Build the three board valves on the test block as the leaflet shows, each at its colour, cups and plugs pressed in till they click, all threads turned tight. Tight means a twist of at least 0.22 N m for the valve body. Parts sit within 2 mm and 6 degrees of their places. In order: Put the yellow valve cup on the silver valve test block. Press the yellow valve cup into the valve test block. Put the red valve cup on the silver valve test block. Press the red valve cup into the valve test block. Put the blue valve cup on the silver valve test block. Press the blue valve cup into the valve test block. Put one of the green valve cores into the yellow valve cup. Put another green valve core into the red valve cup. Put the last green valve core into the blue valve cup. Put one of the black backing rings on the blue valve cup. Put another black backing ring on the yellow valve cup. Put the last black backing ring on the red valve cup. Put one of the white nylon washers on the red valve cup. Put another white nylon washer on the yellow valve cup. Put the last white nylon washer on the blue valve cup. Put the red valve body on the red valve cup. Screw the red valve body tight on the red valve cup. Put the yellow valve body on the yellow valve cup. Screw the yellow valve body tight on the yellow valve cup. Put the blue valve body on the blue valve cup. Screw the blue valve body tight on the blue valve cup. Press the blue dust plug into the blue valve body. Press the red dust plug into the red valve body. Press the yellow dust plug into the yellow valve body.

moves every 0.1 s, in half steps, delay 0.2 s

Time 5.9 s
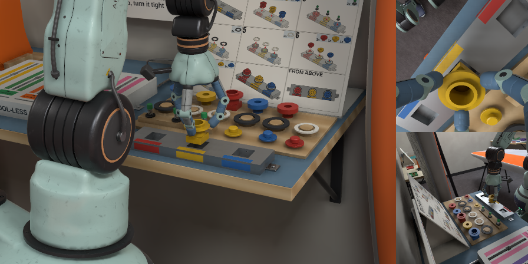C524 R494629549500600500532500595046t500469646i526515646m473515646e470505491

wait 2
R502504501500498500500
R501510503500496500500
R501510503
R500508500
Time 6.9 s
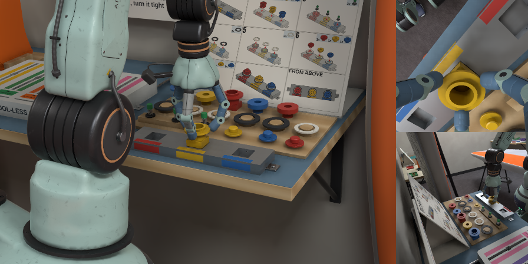C524 R494631549500600500530500595046t500469646i526515646m473515646e471506493

hold
R500500500
Ri490493496m511495496
hold
R500502500t500506498i493495497m508496497
R500508500t500502499i497499499m503498499
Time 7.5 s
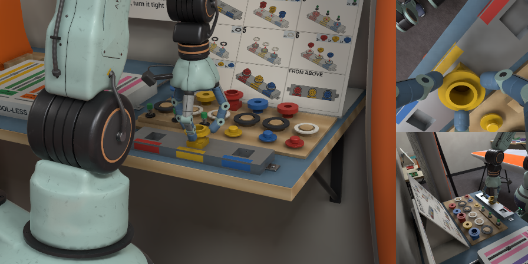C524 R494632549500600500530500595046t500469646i526515646m474515646e471506493

R500514500t500499500i500501500m499500500
R500512500t500497500i502502500m497501500
Rt500497500i503502500m497502500
R500500500
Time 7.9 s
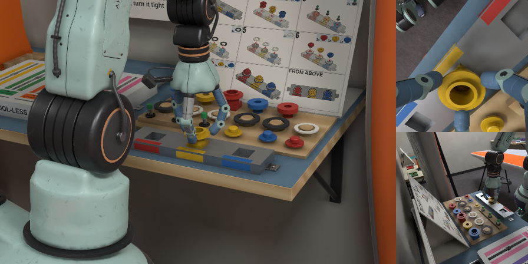C524 R494634549500600500530500595048t500467646i528516646m473516646e472506495

R500496500i502501500m498501500
R501492503t500499500i502501500m498501500
R501490503t500499501m498501501
Rt500499501
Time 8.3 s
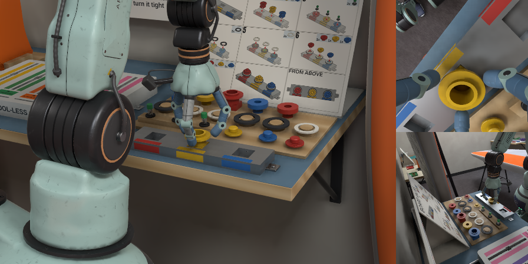C524 R494634549500600500531500595054t500465646i530517646m470517646e472506494

R500498500t500499501
Rt500499500i501500501
hold
Rt500506500i496498501m506497500
Rt500512500i489494500m511494500
Rt500512500i489494500m511494500
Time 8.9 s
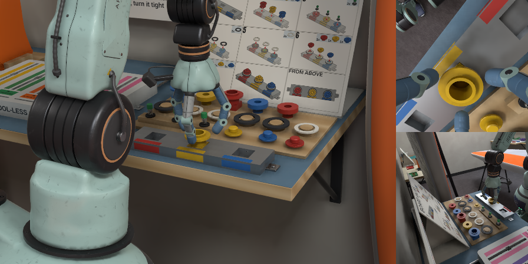C524 R494633549500600500530500595058t500463647i532518647m468518647e471506494

Rt500503499i496498499m504498499
Rt500504498i494497497m506497497
hold
Rt500508498i491495497m509495497
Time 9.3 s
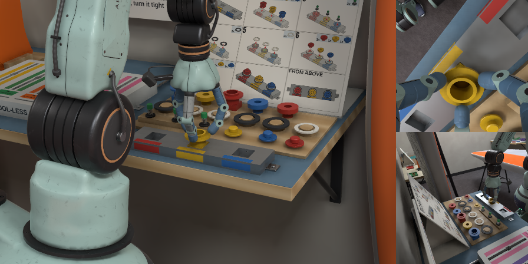C524 R494632549500600500530500595039t500472646i524514646m477514646e471506494

R500508500t500507498i491495497m509495497
R500512500t500508498i490494497m510494497
R500518500i489494496m512494496
R500524500t500509497i488493495m513493495
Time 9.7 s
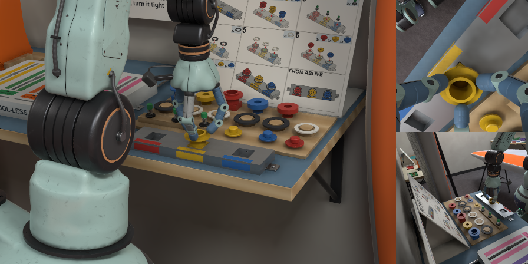C524 R495632550500600500530500595036t500475646i523513646m478512646e471506494

R498528499500500500500t500510497i487492495m514493495
R498530499t500511496i486492494m515492494
Rt500512496i485491494m516492494
Rt500513496i484490493m517491493
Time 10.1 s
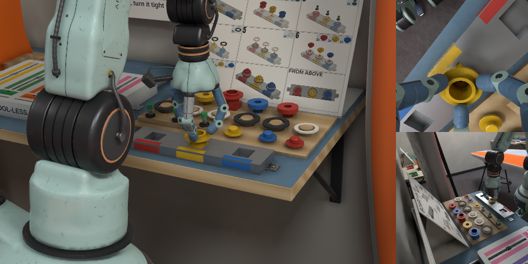C524 R494633550501600500530499595036t500475645i522513645m477512645e472506494

R501524498
R501516498
R500508500
R500502500
R500500500
R500498500
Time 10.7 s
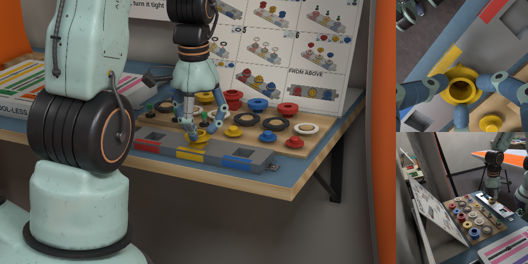C524 R494633550500600500530500595035t500475646i522513646m477512646e471506494

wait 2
R500498500t500509496i487492494m514493494
R500494500t500497499i499499498m501500498
R504480506t500483500i514508500m487508500
R507464517t500478501i519511501m481511501
R516468544
R526480572
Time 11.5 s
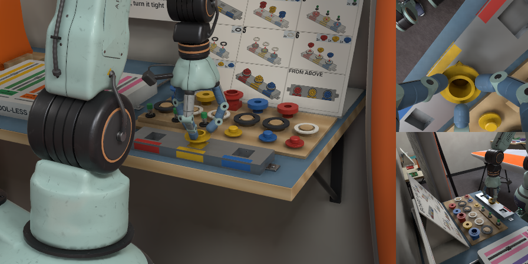C524 R495630551500600500530500595048t500466646i527516646m473515646e471505492

R533490589
R535496594500502500500
R535500594
R535500594
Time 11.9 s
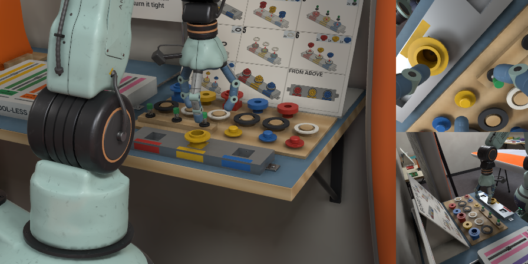C524 R501625566500600500531500595078t500453647i541524647m459523647e475510504

R535500594
R537500595503502499500
R534504592
R531506585
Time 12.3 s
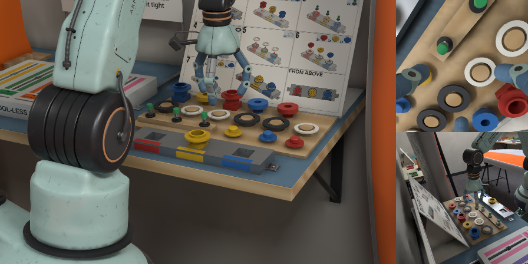C524 R509625589500600500532500595079t500453647i541524647m459523647e481520518

R524512564
R517516542
R508510520
R502502505500500500500
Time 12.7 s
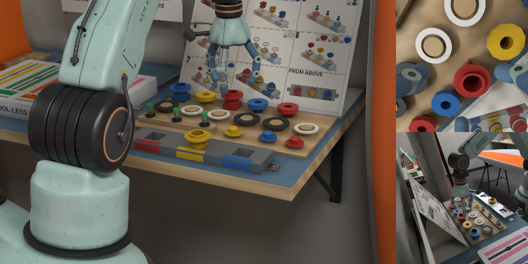C524 R514628604500600500532500595079t500453647i541524647m459523647e484530529

R500500500
hold
R500504500t500506500i495497500m505497500
R498516499t500512500i490494500m511494500
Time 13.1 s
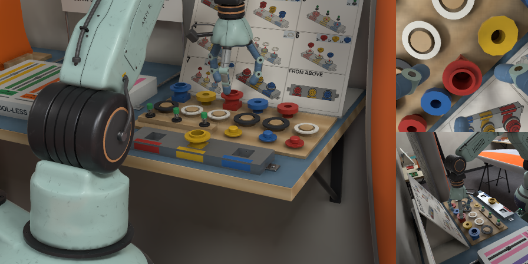C524 R515628604500600500532500595079t500453647i541524647m459523647e485531530

R498530499t500512500i490494500
R497532501t500512500i489494500m511494500
R498526499t500503499i496498499m504498499
R500514500t500507498i491495497m509495497
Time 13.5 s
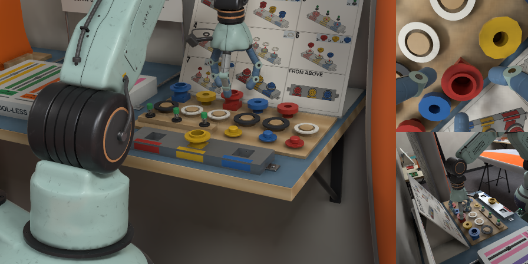C524 R514633604500600500532500595054t500466647i531518647m469517647e485532531

Rt500502499i497498499m503499499
R500502500t500506499i493496498m507496498
Rt500509498i489494497m511494497
Rt500510497i487493496m513493496
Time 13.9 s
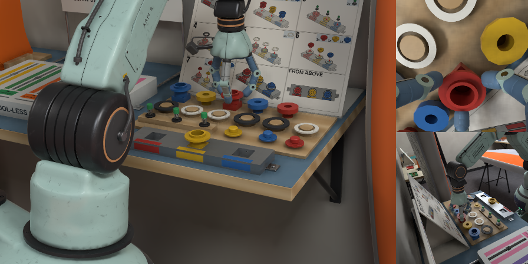C524 R514635604500600500532500595047t500469646i528516646m473516646e485533531

R500500500
Ri488493496
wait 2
R500496500
R497478496
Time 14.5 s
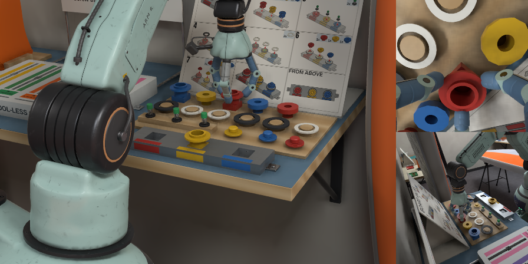C524 R514635604500600500532500595045t500470646i527516646m474515646e485533531

R489458490
R471448469
R450450448
R434468432
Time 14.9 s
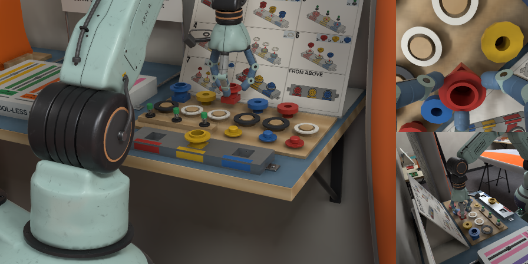C524 R511628601500600500532500595045t500470646i527516646m474515646e483528527

R426486424
R422496420
R424500421
R424500421
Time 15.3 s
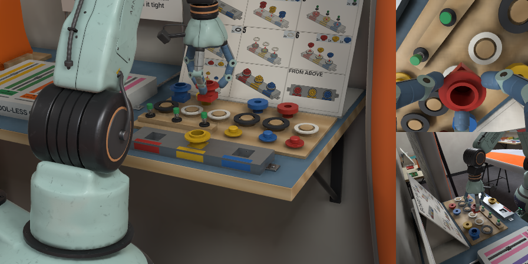C524 R496623586500600501532499595045t500470646i527516646m474515646e475515513

R426502422
R428508425
R434516431
R450524448
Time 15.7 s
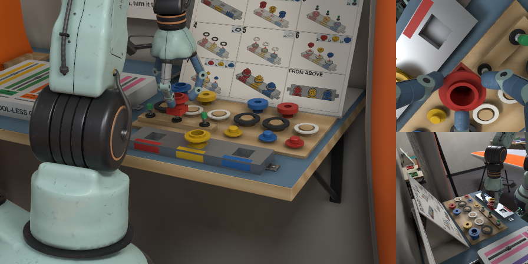C524 R480624569501600501532499595045t500470646i527516646m474515646e469508500

R472528472
R488520489
R496508495
hold
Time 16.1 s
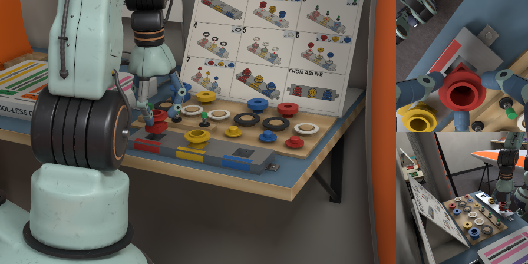C524 R472629561500600500532500595045t500470646i527516646m474515646e467506497

hold
hold
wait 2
R500504500500496500500
R498508499500494500500
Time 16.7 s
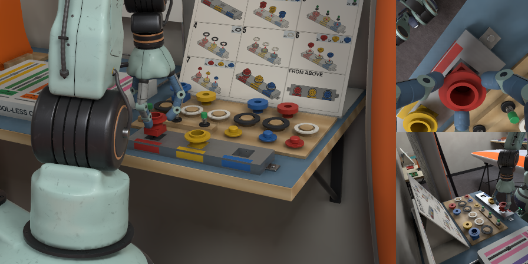C524 R472629561500600500532500595045t500470646i527516646m474515646e467506497

R498510499
R500508500500498500500
R500506500
R500506500
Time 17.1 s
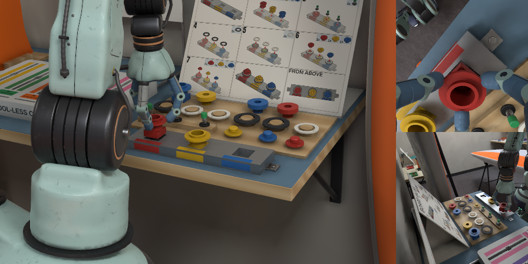C524 R472631561500600500530500596045t500470646i527516646m474515646e468507498

R500506500
hold
R500502500
hold
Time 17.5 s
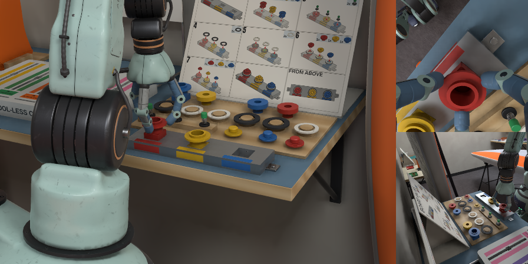C524 R472632561500600500529500596045t500470646i527516646m474515646e468507499

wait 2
R500508500t500505499i494496498m506497498
R500514500t500501500i499500500m501500500
R500512500t500498500i502501500m498501500
R500506500t500496500i503502500m497502500
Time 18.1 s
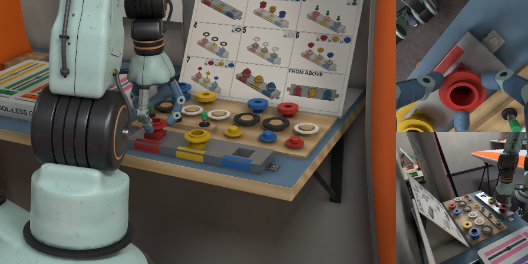C524 R472633561500600500529500596046t500469646i527516646m473515646e468508500

R500500500t500496500i503502500m497502500
R500496500
R499490502t500498500m498501500
R500488504i501500500m498501500
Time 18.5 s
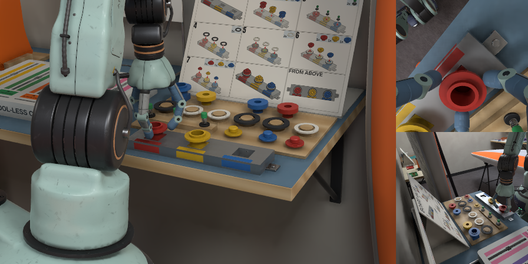C524 R472634561500600500529500596054t500465646i530518646m470517646e468508501

R501492503t500498500i501500500
Rt500499500
hold
hold
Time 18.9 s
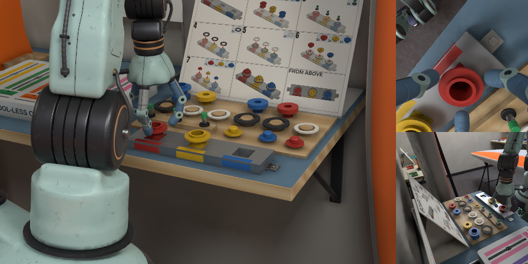C524 R472632561500600500529500596057t500463646i531518646m468518646e468507500

Rt500511500i490494500m510494500
Rt500512500
Rt500512500i490494500m510494500
Rt500501499i499499499m501499499
Rt500507498i491495497m508495497
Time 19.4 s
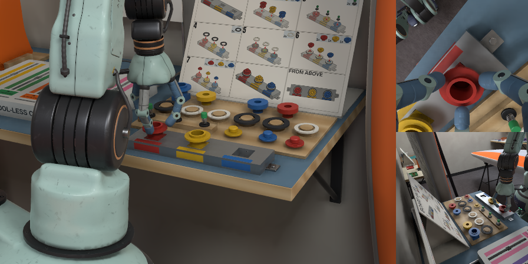C524 R472632561500600500529500596039t500473647i524514647m476514647e468507500

Rt500507497i490495496m510494496
R500504500t500508498i490494497m510494497
R500510500t500508497i489494496m511494496
R500516500t500509497i488493495m512494495
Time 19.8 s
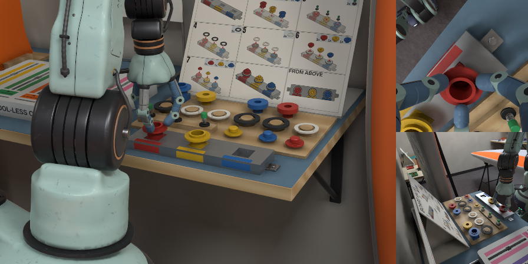C524 R472632561500600500529500596035t500475646i522513646m477512646e468507500

R500522500t500510497i487493495m514493495
R500526500t500511496i486492494m515493494
R500528500t500512496i485491494m516492494
R500530500t500513495i484491493m517492493
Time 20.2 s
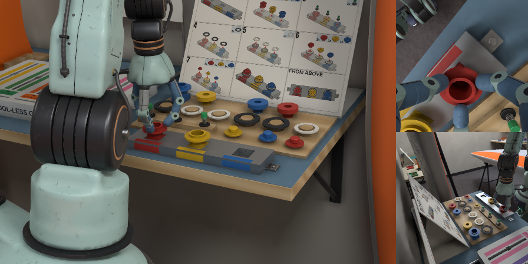C524 R472633562500600500529500596035t500475646i522513646m477512646e468507500

hold
R500528500
R501520498
R501512498
R501506498
R500502500
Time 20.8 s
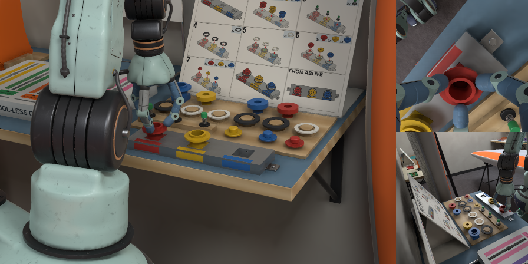C524 R472633562500600500529500596035t500475646i522513646m477512646e468507500

R500498500
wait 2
R500498500
R502494501t500505498i492495496m509496496
R503478508t500489500i507504500m494505500
R505464521t500479500i518510500m483511500
R509468547t500477502i521512502m479512502
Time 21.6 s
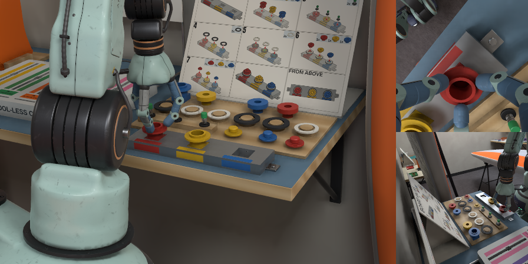C524 R472632562500600500529500596033t500476646i521512646m479512646e468507499

R516480578t500486501
R521490596t500495500m493504500
R522496601
R521500600
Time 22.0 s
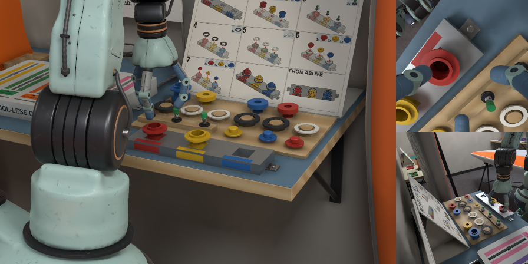C524 R475626574500600500529500596076t500453647i539523647m461523647e469510507

R521500600
R522500601
R521500603503498499500
R520504598
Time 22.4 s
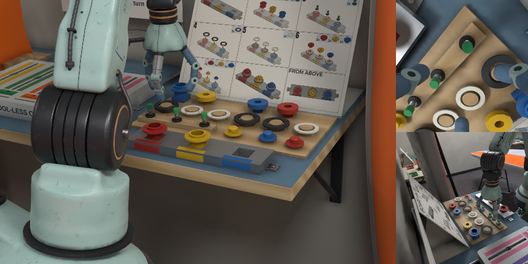C524 R479625596500600499529501596079t500453647i541523647m459524647e471520523

R519506591
R516512569
R511514548
R506510523
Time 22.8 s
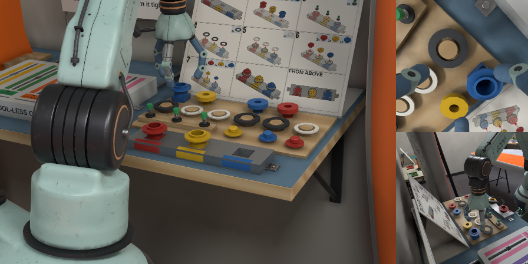C524 R484627618500600500528500596079t500453646i541523647m459524647e472533536

R501504507
hold
hold
R498516499t500506500i495497500m505497500
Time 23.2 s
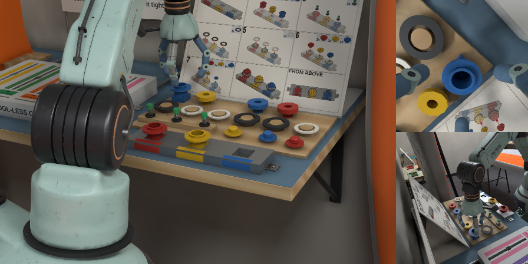C524 R485628621500600500529500596079t500453646i541523647m459524647e473536539

R498532499t500512500i489494500m510494500
R498534499t500512500m510494500
R498526499t500512500i489494500m510494500
R498514499t500502499i497498499m502499499
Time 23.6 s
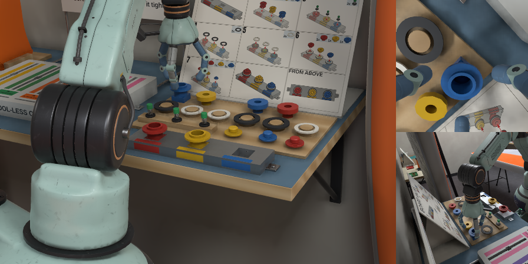C524 R484633621500600500529500596060t500463647i533519647m466519647e473537540

R500506500t500505499i493496498m507496498
Rt500501500i498499499m501499500
Rt500505499i494496498m506497499
Rt500508498i490494497m509495498
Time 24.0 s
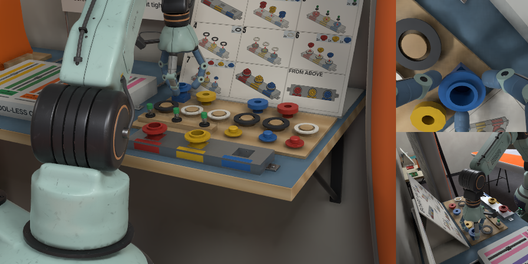C524 R484635620500600500529500596048t500468646i527516646m472516646e473538540

Rt500510497i488493496m512493496
hold
hold
hold
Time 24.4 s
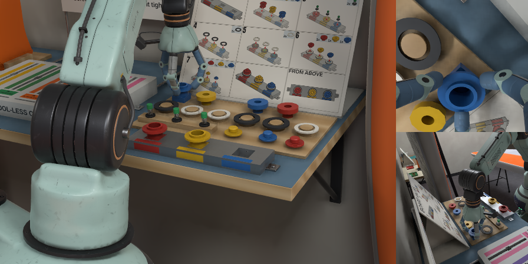C524 R484635620500600500529500596045t500469646i526515646m473515646e473538540

R500496500
R502478496
R504460488
R511450465
R522452439
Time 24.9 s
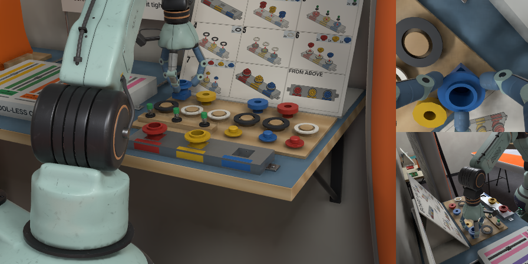C524 R485629619500600501528499596045t500469646i526515646m473515646e473535538

R531466417
R534484407
R536494404
R536498404
